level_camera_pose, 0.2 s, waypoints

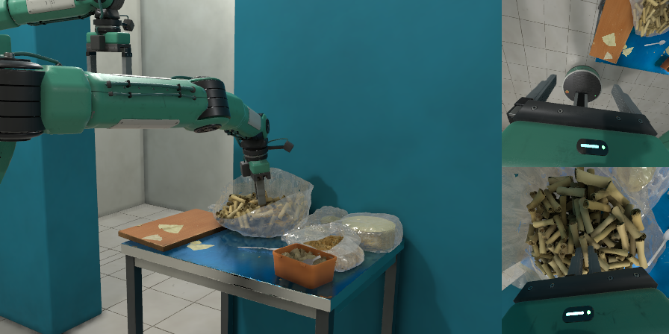R 35 413 1545, 12 99 11, 21 9 -97, 11. L -359 90 1475, 0 100 0, 84 0 -54, 110. Camera 1237, 0 20 98, 100 -2 0
R509603636512599511521509403011 L410522619500600500584500446110

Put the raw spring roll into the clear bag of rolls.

R509606636512599511521509403011
